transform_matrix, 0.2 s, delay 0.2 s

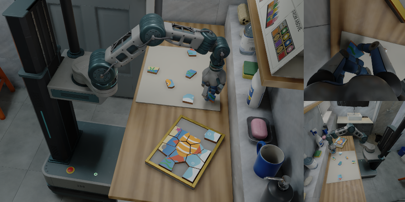R 646 -6 63, 0 0 -100, -86 50 0, 0, tips 0 22 127, 25 0 159, 0 -18 94, -24 0 158. Base. Camera 537 -1071 1047, -11 70 -71, 99 17 2
matrix: -0.504 -0.864 0.002 0.646 -0.864 0.504 0.000 -0.006 -0.001 -0.001 -1.000 0.063; gripper: 0.000; thumb: 0.000 0.022 0.127; index: 0.025 0.000 0.159; middle: 0.000 -0.018 0.094; ring: -0.024 0.000 0.158
base: 0.000 0.000 0.000

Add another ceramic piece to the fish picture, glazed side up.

matrix: -0.926 -0.377 -0.027 0.640 -0.377 0.926 -0.005 -0.048 0.027 0.005 -1.000 0.071; thumb: 0.000 0.028 0.121; index: 0.012 0.000 0.154; middle: 0.000 -0.023 0.093; ring: -0.011 0.000 0.153
